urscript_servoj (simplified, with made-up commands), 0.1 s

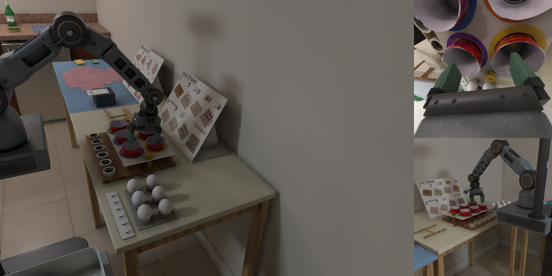R joints 6 47 92 -2 53 85, 516 -50 107, -22 0 -97, 97 0 -22, 94. Torso joints 595. Base. Camera 220 -1051 705, 44 75 -49, 88 -48 6
servoj([0.0993, 0.8280, 1.6090, -0.0313, 0.9280, 1.4884])
rq_move(1)
set_torso([0.595])
set_base([0.000, 0.000, 0.0000])

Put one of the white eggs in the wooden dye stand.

servoj([0.1102, 0.7908, 1.6044, -0.0331, 0.9737, 1.4777])
set_base([0.000, 0.000, 0.0001])
